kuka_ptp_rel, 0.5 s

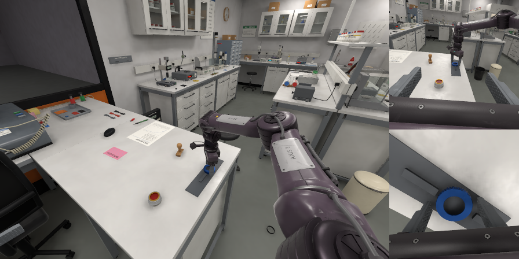R joints 99 55 -121 60 -71 16 -141, 534 -498 23, 0 0 -100, 84 -54 0, 76. L joints -5 59 9 131 -41 30 -116, 414 99 278, 25 -97 -7, -97 -25 2, 110. Torso joints 769. Base. Camera 125 -58 605, 66 -55 -51, -64 -77 0

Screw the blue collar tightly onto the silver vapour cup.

R: GRIP(50.3)
